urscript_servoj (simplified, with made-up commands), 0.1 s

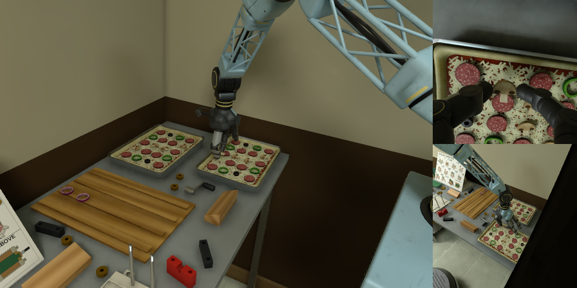R joints 11 56 -16 87 19 39 37, 766 -286 950, 1 -3 -100, 31 -95 3, 30, tips 0 -28 176, 30 112 166, 0 25 178, -30 113 167. Torso joints 667. Camera 175 573 1515, 51 -72 -46, -79 -61 8
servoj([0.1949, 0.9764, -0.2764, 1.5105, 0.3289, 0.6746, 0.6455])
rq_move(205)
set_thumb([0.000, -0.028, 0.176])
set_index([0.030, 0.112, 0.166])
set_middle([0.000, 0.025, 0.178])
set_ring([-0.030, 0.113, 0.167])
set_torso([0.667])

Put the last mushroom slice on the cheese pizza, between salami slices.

servoj([0.1960, 0.9912, -0.2712, 1.5019, 0.3287, 0.6678, 0.6407])
rq_move(229)
set_thumb([0.000, -0.025, 0.175])
set_middle([0.000, 0.022, 0.178])
set_ring([-0.030, 0.118, 0.163])
